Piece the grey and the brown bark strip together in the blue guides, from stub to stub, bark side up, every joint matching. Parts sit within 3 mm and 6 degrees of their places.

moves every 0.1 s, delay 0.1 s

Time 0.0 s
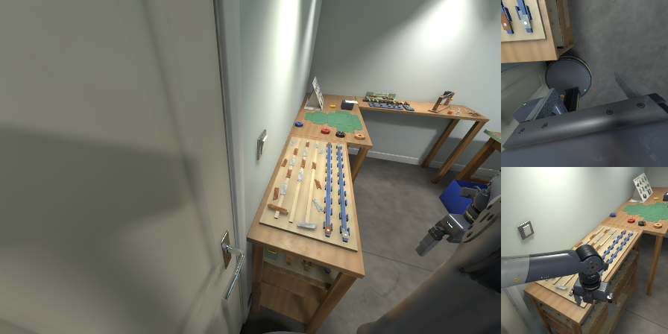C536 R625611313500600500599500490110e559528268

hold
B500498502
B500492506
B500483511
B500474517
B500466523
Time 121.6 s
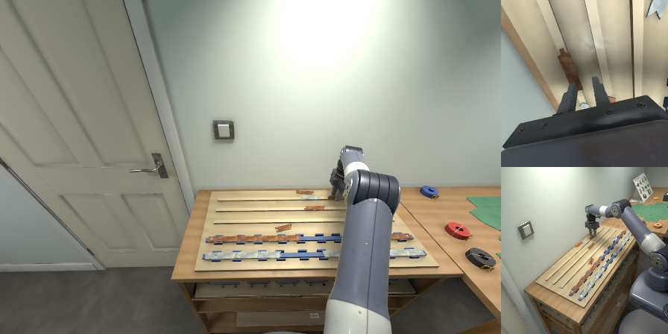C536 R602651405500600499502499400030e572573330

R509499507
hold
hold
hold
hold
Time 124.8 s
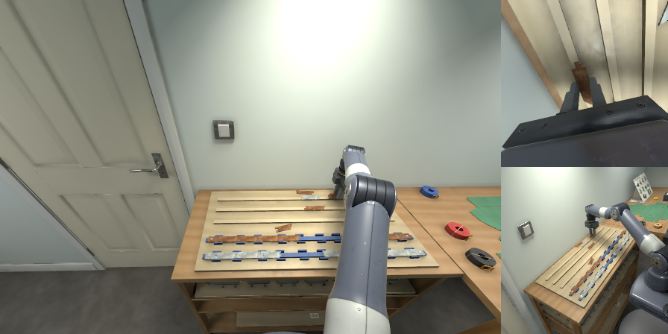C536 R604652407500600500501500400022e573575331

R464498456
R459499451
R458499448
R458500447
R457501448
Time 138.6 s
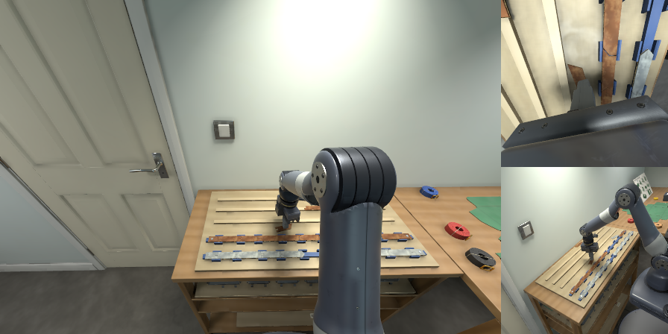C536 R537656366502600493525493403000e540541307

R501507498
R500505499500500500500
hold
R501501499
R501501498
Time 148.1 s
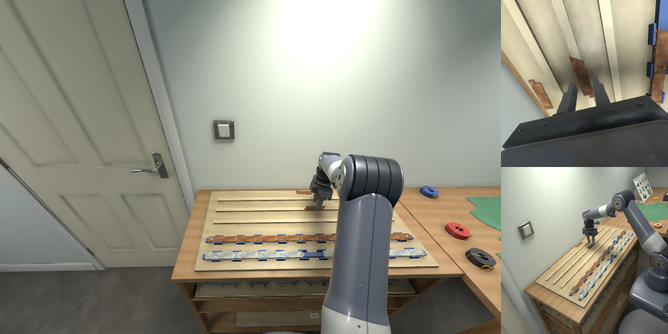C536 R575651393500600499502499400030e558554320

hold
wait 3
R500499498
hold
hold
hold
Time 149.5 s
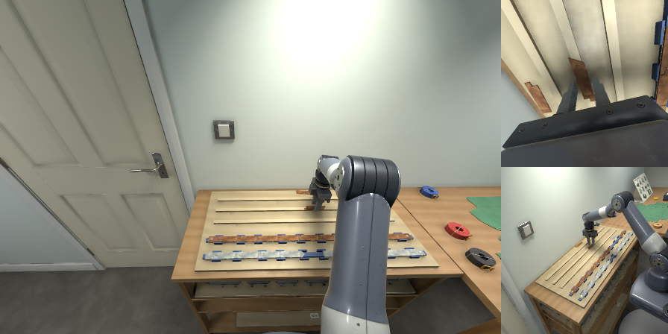C536 R575655393500600499502499400030e558556322

R500504499
R500502499
hold
hold
R500499499500500500485
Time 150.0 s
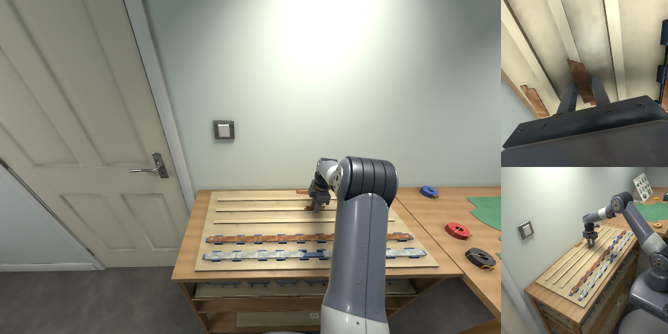C536 R575658393500600499502499400030e558557323

hold
hold
hold
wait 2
R500495499500500500504
R501491499
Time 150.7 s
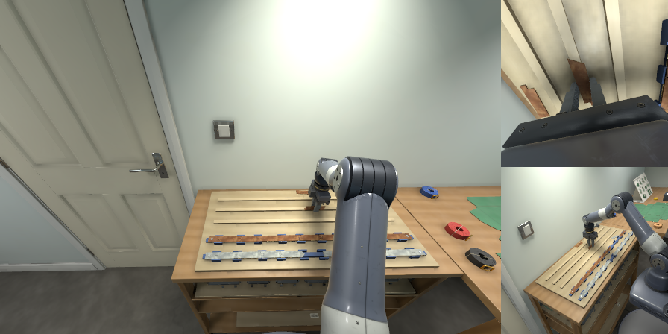C536 R575658393500600499502499400022e558557323

R501487499501498500500
R502486497501494500500
R504488493500486500500
R506492489500476500500
R510495484500465500500
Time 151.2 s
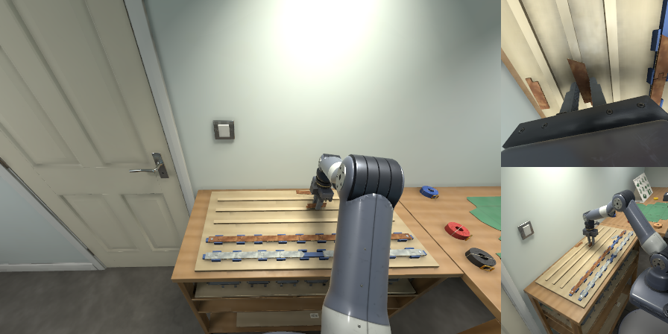C536 R576652392500600500512500401022e558554320

R512497480500456500500
R514499478500450500500
R514500478500447500500
R514500478500447500500
R514499478500447500500
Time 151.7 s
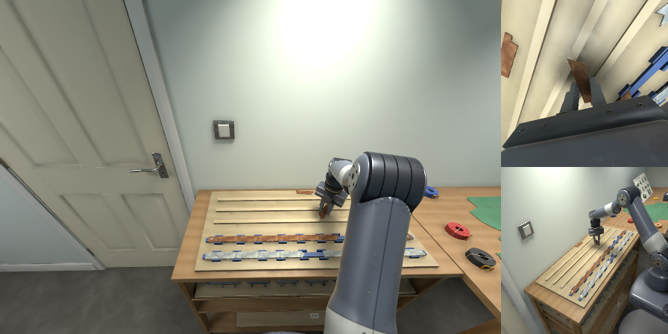C536 R582651382500600500581500441022e561549314

R514499477500447500500
R514499478500447499500
R514499478500447499500
R514499478500447500500
R514500478499447500500
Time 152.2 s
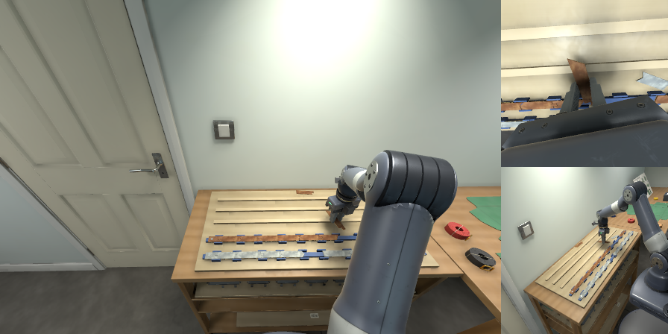C536 R589651370501600500594499535022e563544307

R514500478499447500500
R513502479500450500500
R512504481500455500500
R509505484500463500500
R507505488500472500500
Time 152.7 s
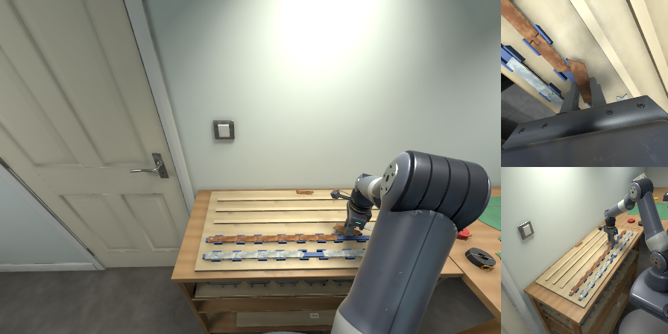C536 R596652359501600499528500596022e566541302

R504504492500482500500
R502503496500491500500
R501501498500496500500
hold
hold
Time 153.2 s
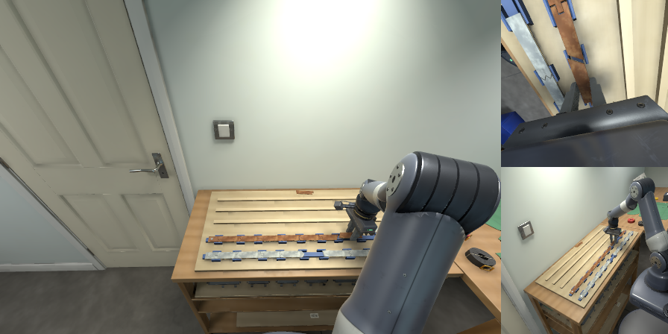C536 R598655356500600499498501600022e567541301

hold
hold
hold
R499500500
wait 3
R500502500
R499505500501500499500
R499506500
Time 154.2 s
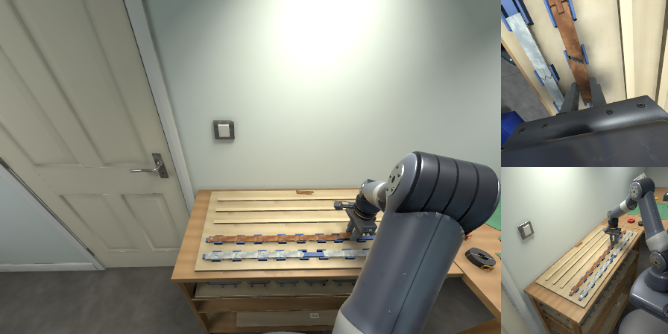C536 R598655356500600499497501600022e567541301

R499504499
R500503499
R500502499
R499501499
R497501499
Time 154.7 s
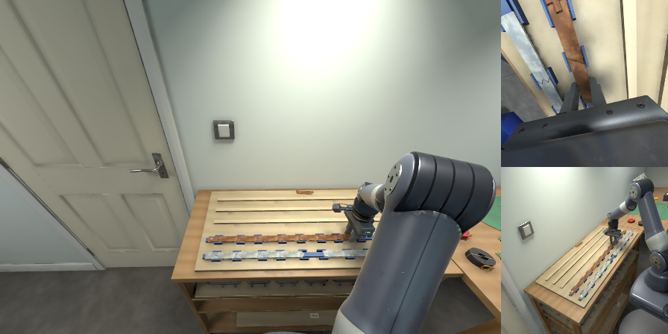C536 R598658356501600500497500600022e568542302

R498501499
R500501499
R500501499
hold
hold
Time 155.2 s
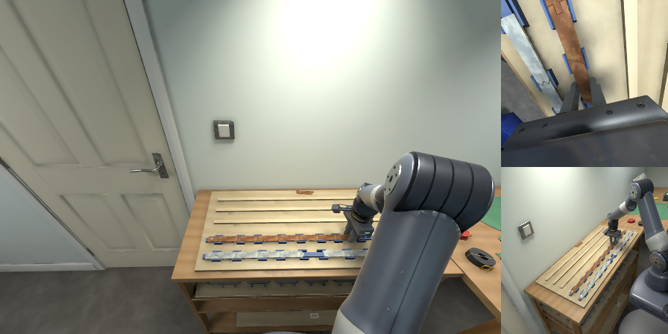C536 R597658356501600500497500600022e567542302

R500501499500500500510
R500501499500500500508
hold
hold
R500499500
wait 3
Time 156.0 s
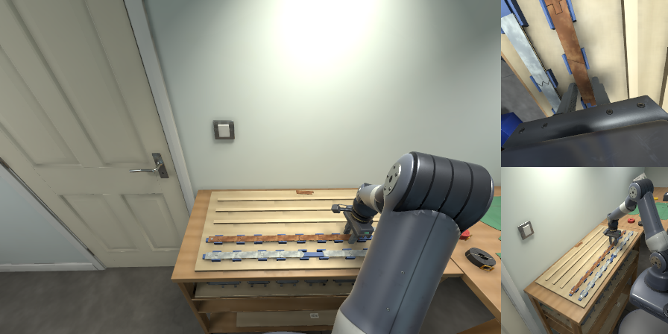C536 R597658356501600500497500600030e567542302

R500495499
R500491500
R499487502
R497486506500500500469
R493488515
R488491526500501500500
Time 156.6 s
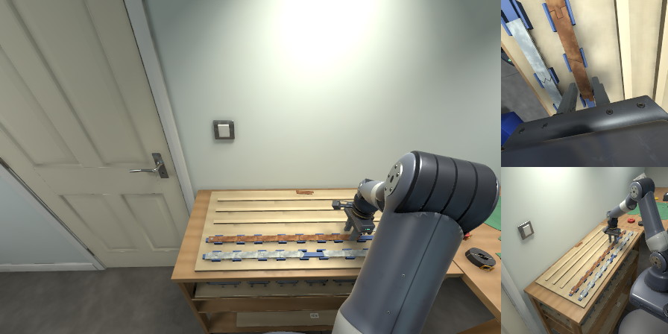C536 R597654357501600500497500600026e566541301

R482496540501502500500
R478499550503502500500
R476500557505502500500
R475499559507503500500
R474500559507503500500
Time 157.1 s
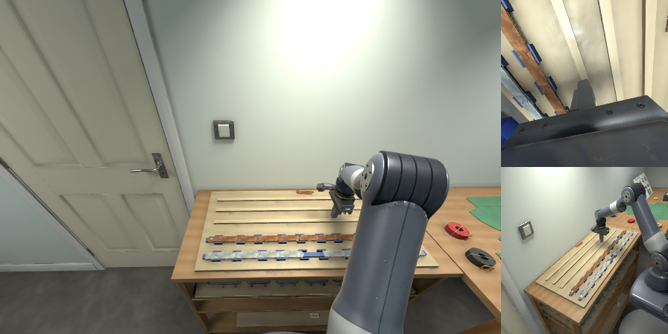C536 R589651377501600503500497600000e562547312

R474500560507502500500
R476501557506502501500
R479501550505502501500
R483502540503502500500
R487502529
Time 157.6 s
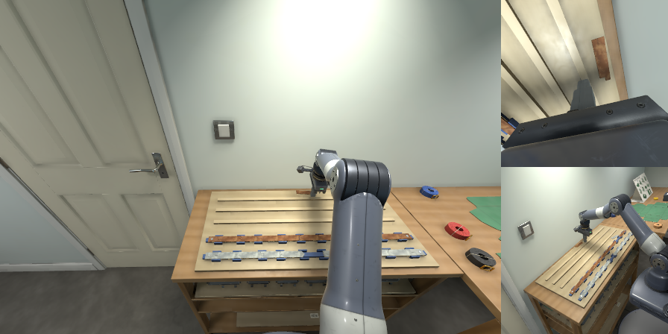C536 R574652411501599514505486599000e557561327

R492502518501501500500
R496501509
R499500503
hold
hold
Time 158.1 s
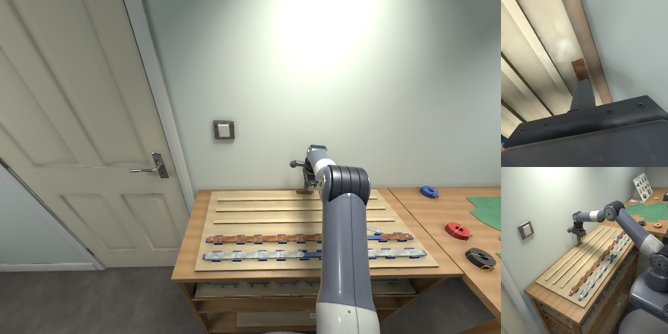C536 R570653420502599515507485599000e556569333

R500499499
R500500499
R500503500
R500507501
R501509501501500500500
R501509500
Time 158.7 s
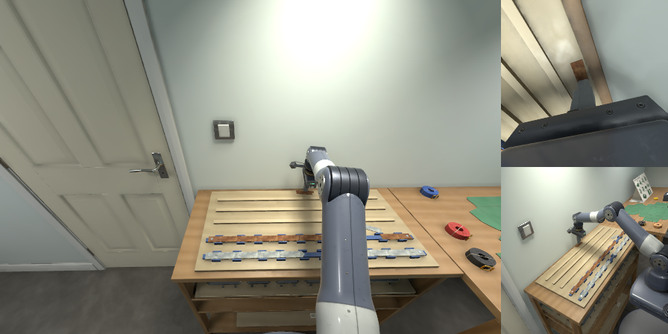C536 R570655421502599515507484599000e556570333

R500507500
R500505500
R500502500
hold
R500500498
R500500497
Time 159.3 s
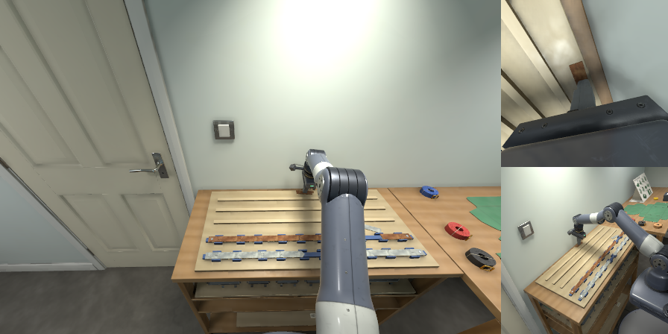C536 R570658421502599516507484598000e556571334

R500500495
R500500494
R500500495
R500500497
R500498498
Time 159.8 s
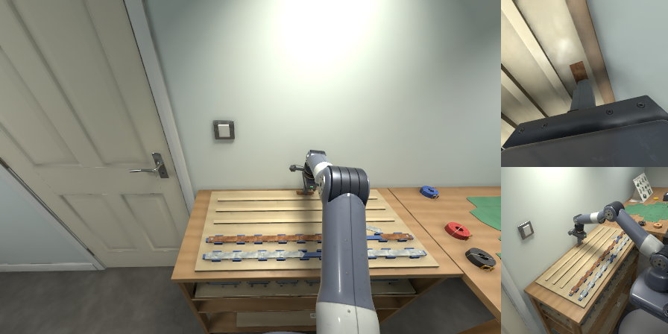C536 R570658420502599516507484598000e556569333

R500494498499500500530
R499489498496500500500
R498487497492500501500
R498490498492500501500
R499493498495500501500
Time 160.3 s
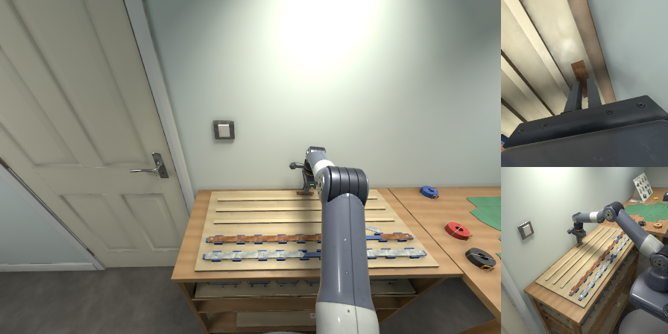C536 R570655419501599510507490599017e556571334

R500496498498500500500
hold
hold
hold
R500503500
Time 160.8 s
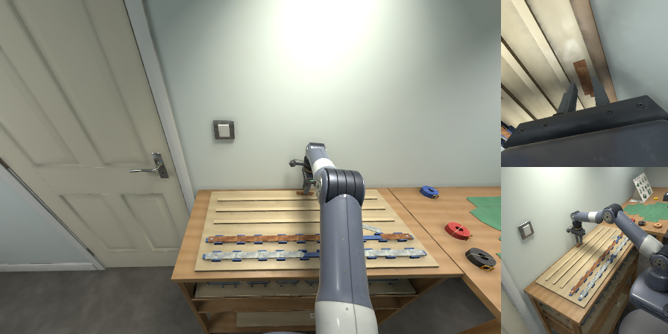C536 R569653418501600505507495600030e555573335

R501507500
R501510500
R501510500
R500509500
R500507499
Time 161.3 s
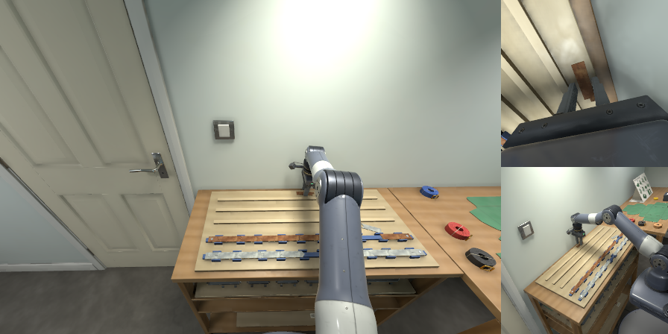C536 R570658419501600505507495600030e556575336

hold
R500501499
R500500499500500500486
hold
hold
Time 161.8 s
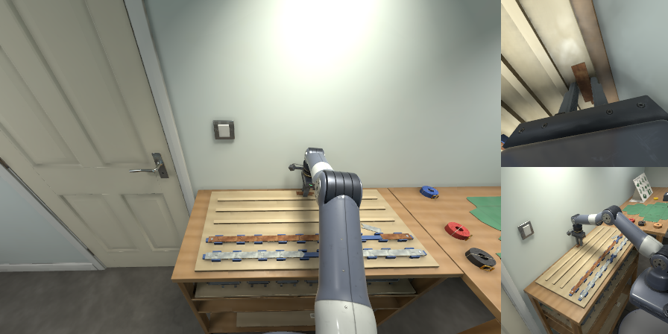C536 R569659419501600505507495600023e556576337

hold
hold
R501500499500500500493
R501500499500500500504
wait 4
R500495499
R500489499
R501483498500502500500
R503482496500506501500
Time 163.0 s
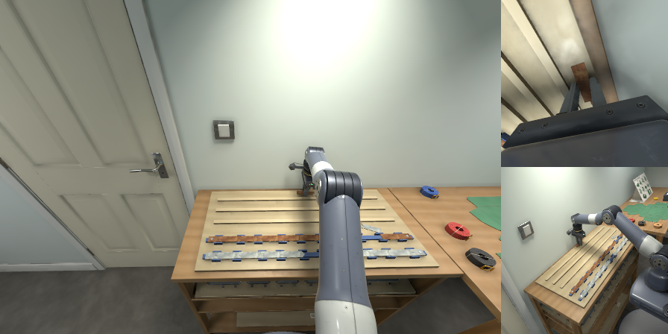C536 R570657419501600505507495600022e556575336

R509484490500514501500
R514489482500523501500
R520494474500534502500
R525497469500543502500
R528499465499547502500
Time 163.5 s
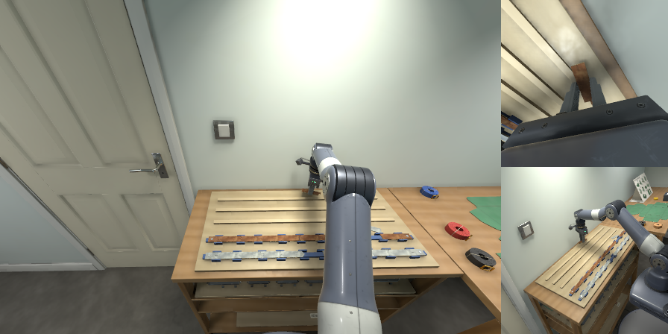C536 R575651412501600505541495591022e558566330

R530499463499550502500
R530499463499551502500
R529499463498551502500
R529500463498550502500
R529500463499550501500
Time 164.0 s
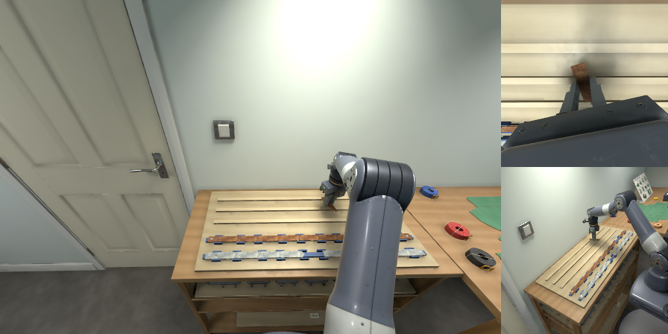C536 R591651392500600503598499522022e565556320

R529499463499551501500
R529498464498551501500
R529499463498551501500
R528500463499550500500
R527502465499547500500
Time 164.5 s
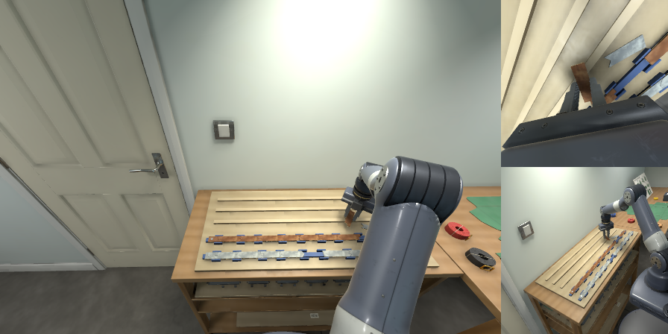C536 R606651373500600500574501433022e572549310

R525503468499544500500
R520504474499536500500
R515504481500526499500
R509504488500516499500
R505502494500509500500
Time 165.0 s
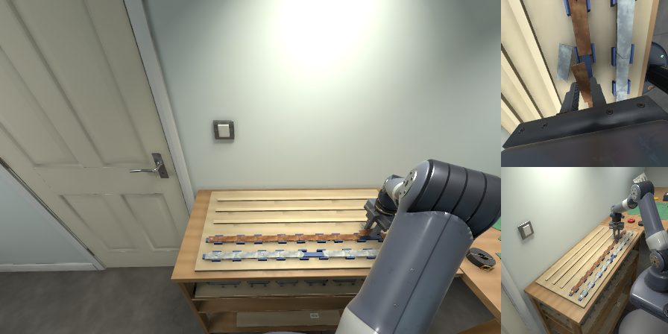C536 R618653358500600500511500401022e577547303

R502501497
hold
hold
hold
R499502500
R499505500
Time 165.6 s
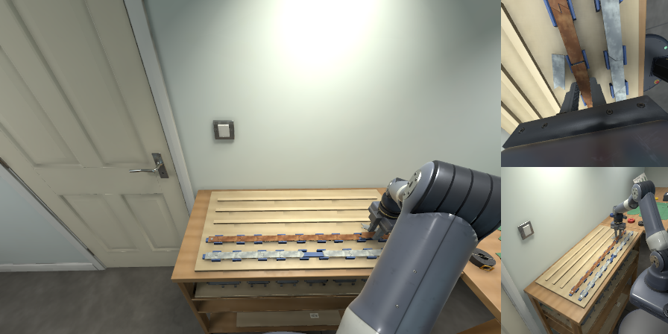C536 R620654356500600500503500400022e578547302

R499505499
R499504499
R500503499
R500503499
R500503499
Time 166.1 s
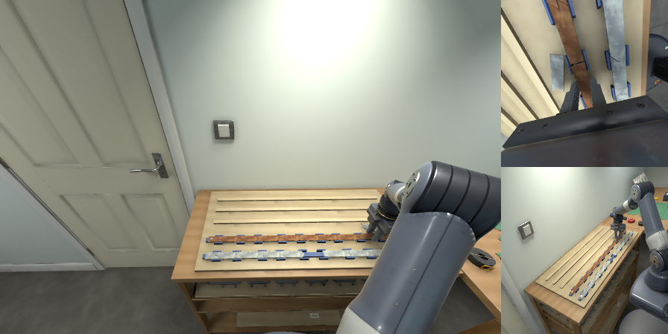C536 R619656356500600500503500400022e578548303

hold
R500502499
hold
hold
R500501499500500500510
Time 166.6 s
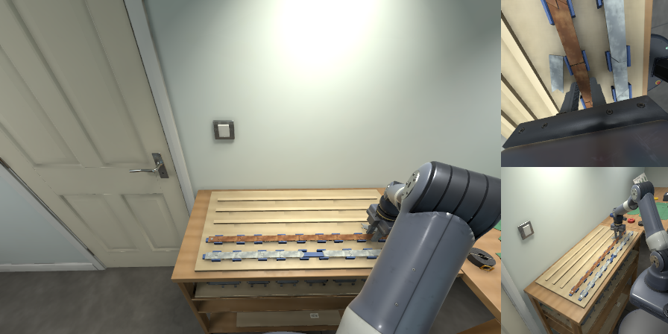C536 R620657356500600500503500400022e579548304

R500501499500500500508
hold
hold
R499499500
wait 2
R500499499
hold
R500499499
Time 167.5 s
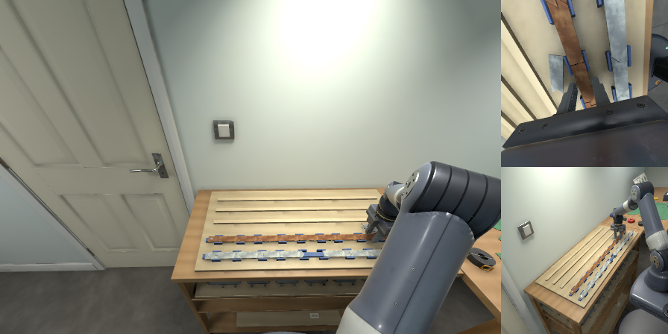C536 R619657356500600500503500400030e579548304

R500496499
R500492500
R501488502500502500500
R502487504500505500500
R506489511500512500500
R509493519500519500500
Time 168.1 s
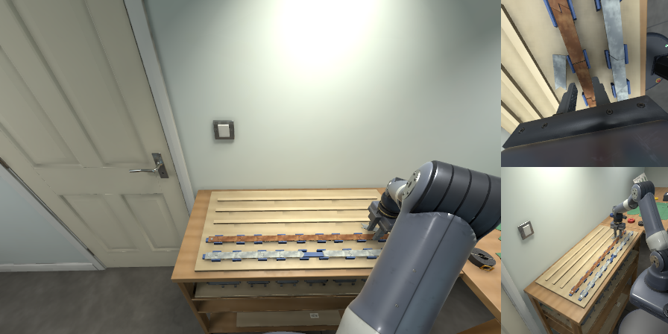C536 R620653357500600500500500400030e578547303

R511499522500522500500
R510503520500520500500
R507504514500514500500
R503503508500509500500
R501501502
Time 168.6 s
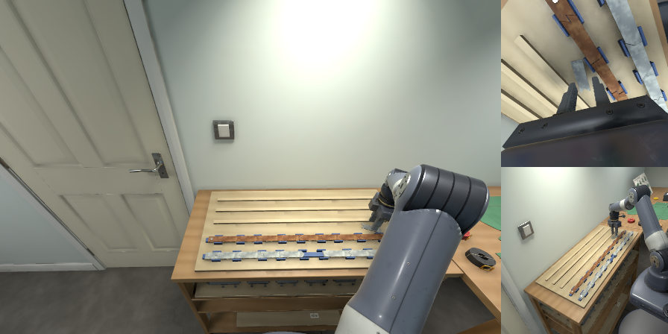C536 R625653367500600499467499406030e581553309

hold
R500499499
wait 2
R500503499
R500507499
R500510499
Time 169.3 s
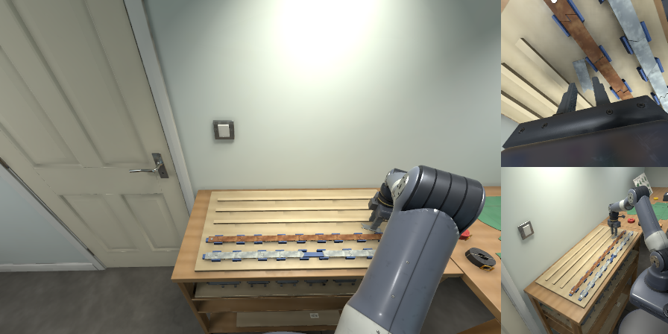C536 R625654368500600499463499407030e582554310

R499511499
R499510499
R499507499
R500504499
R500502500
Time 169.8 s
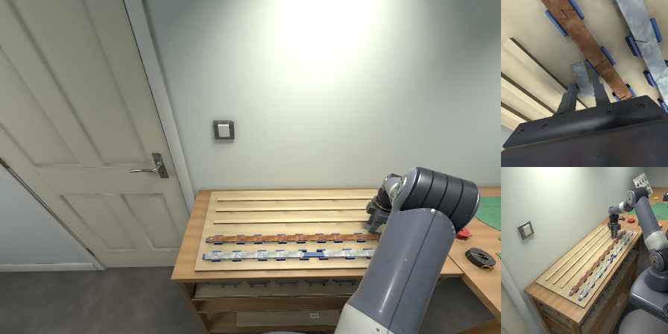C536 R625659368500600499463499407030e583556311

hold
R500500499500500500485
hold
hold
hold
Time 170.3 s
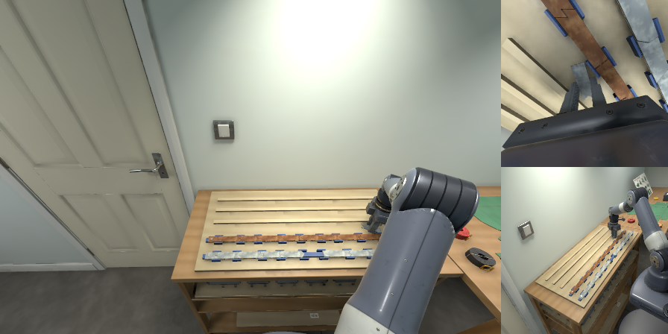C536 R625660368500600499463499407023e583557311

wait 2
R499495499500500500504
R499489499
R497484499
R493482497500499500500
R482484492500497500500
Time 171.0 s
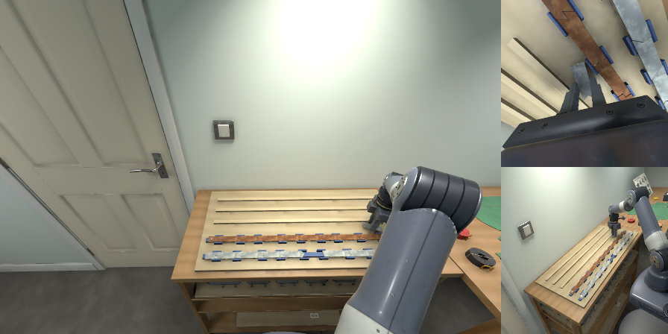C536 R625656368500600499463499407022e582555310

R470489487500495500500
R457494481500493500500
R445498477500491500500
R438499474500490500500
R437499473500490500500
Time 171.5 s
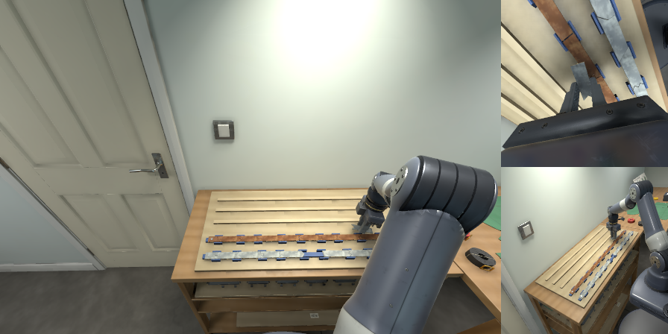C536 R606651360501600499474500404022e571544303

R437499472500490501500
R437500473500490501500
R438502474500490501500
R443503476500491501500
R455504480500492501500
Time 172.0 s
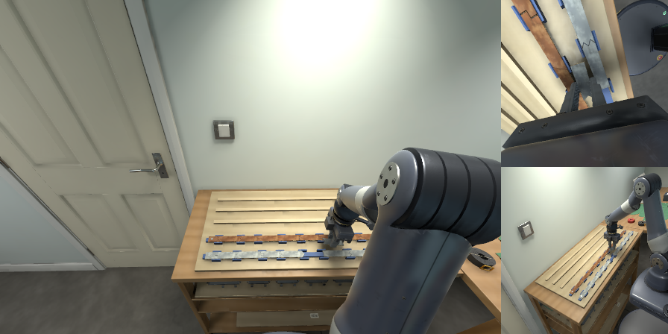C536 R573652346501600500492500400022e554533291

R467504486500494501500
R480504492
R489503496500499500500
R496501498
hold
